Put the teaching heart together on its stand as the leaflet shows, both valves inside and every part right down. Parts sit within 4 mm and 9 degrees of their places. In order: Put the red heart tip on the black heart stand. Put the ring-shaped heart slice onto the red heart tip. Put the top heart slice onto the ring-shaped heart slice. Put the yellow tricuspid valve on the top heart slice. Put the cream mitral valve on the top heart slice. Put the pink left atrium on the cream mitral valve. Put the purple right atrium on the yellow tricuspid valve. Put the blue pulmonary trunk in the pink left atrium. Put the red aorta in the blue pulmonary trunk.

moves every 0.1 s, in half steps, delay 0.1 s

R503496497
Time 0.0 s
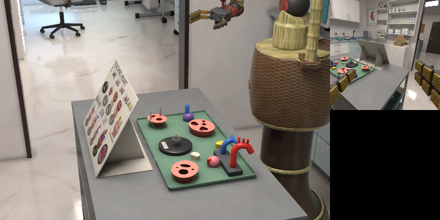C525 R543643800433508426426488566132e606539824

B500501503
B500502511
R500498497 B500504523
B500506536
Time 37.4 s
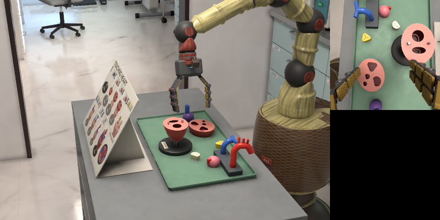C525 R527684656507596474406498466114e613593719

R530526540532478510500
R516518523518488506500
R508508509
R504502505
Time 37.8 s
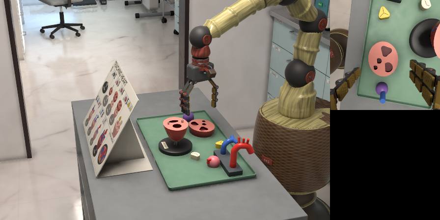C525 R534690664501600498413499451114e618591719

hold
hold
R506524498499500498500
R509550495
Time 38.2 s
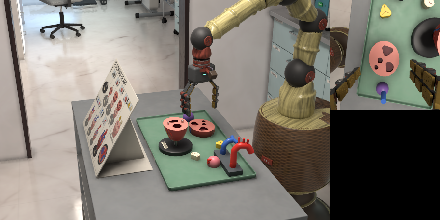C525 R534690664500600498413500451114e619591719

R511562494
R506552495
R506544501
R504536502
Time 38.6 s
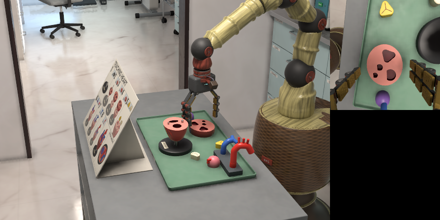C525 R536700663501600498413500451114e617594717

R501518502
hold
Re496512498
R500496503500502500471
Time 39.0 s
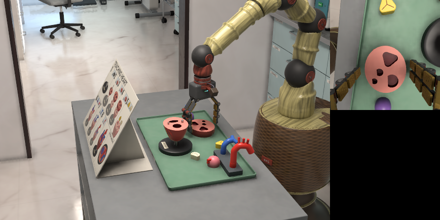C525 R536707663501600498413500451114e615595716

hold
hold
R501498502
hold
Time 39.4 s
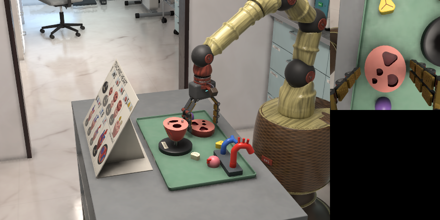C525 R536706663501600498413500452113e615596716

hold
hold
hold
hold
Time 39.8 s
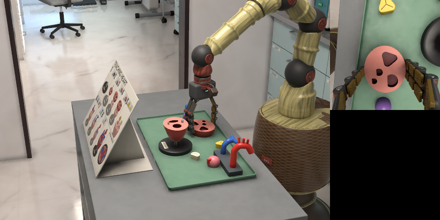C525 R536706663501600498413500452093e615596716

hold
hold
hold
R501470502500498500500
R500440500500492500500
